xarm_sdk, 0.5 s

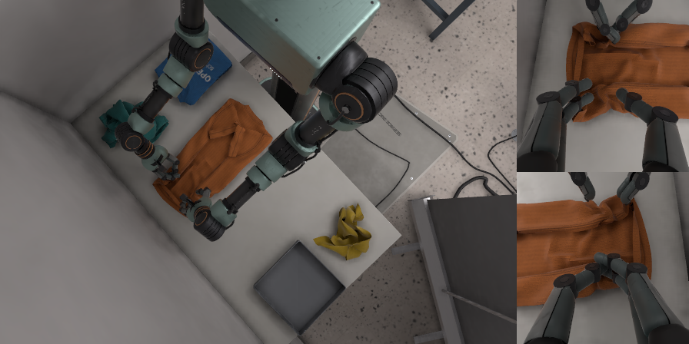R 489 -50 57, 1 56 -83, 100 -2 0, 0, tips 0 0 143, 12 -4 144, -12 3 147. L 504 58 74, -1 -51 -86, -100 2 0, 33, tips 0 28 143, 12 -24 148, -12 -21 148. Base. Camera 383 246 1322, -8 -7 -99, -69 73 0
right.set_servo_cartesian([488.6, -49.7, 57.3, 179.8, -34.3, 88.9])
right.set_gripper_position(0)
right.move_thumb(0.0, 0.3, 142.8)
right.move_index(11.5, -4.0, 144.2)
right.move_middle(-11.5, 3.4, 146.5)
left.set_servo_cartesian([503.8, 57.6, 74.3, -180.0, -30.9, -91.3])
left.set_gripper_position(221)
left.move_thumb(0.0, 27.6, 143.3)
left.move_index(11.5, -23.5, 148.2)
left.move_middle(-11.5, -21.0, 147.7)
base.move(0.0, 0.0, 0.0)

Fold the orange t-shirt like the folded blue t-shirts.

right.set_servo_cartesian([490.9, -37.0, 41.1, 180.2, -34.0, 88.7])
right.set_gripper_position(3)
right.move_thumb(0.0, 22.4, 127.7)
right.move_index(11.5, -21.3, 133.5)
right.move_middle(-11.5, -18.9, 133.7)
left.set_servo_cartesian([517.6, 86.0, 90.6, -179.8, -24.0, -91.3])
left.set_gripper_position(206)
left.move_thumb(0.0, 24.7, 144.4)
left.move_index(11.5, -22.6, 147.4)
left.move_middle(-11.5, -22.5, 146.7)
